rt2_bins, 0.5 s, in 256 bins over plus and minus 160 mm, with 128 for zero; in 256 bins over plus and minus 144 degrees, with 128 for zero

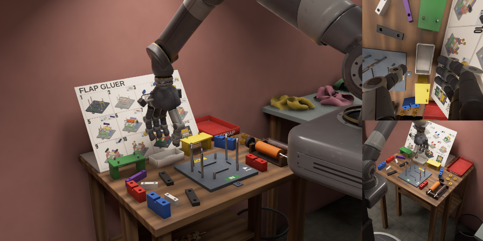R 722 24 97, 1 0 -100, 100 -4 1, 73, tips 0 -52 176, 30 44 178, 0 44 178, -30 44 178. Base. Camera -238 735 547, 74 -60 -32, -64 -77 -4

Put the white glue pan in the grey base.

0 134 131 121 128 128 128 138 128 127 128 128 132 128 128 132 128 128 132 128 128 128 128
